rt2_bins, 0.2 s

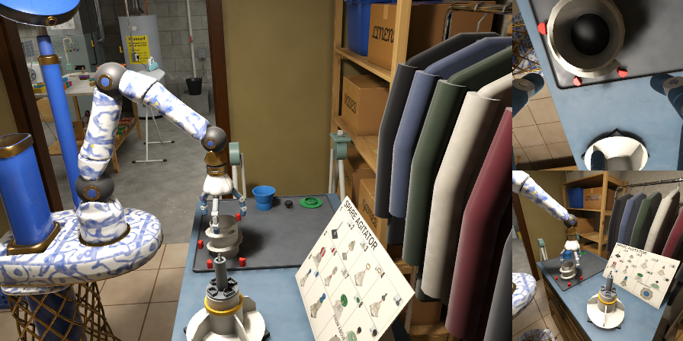R 444 -58 178, 1 -1 -100, 77 -63 1, 123, tips 0 -70 147, 60 34 147, -60 35 147. Base. Camera 535 -1167 803, 2 92 -39, 100 -4 -4

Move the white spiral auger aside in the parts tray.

0 127 164 113 128 129 132 34 128 128 128 128 128 128 128 128 128 128 128 128
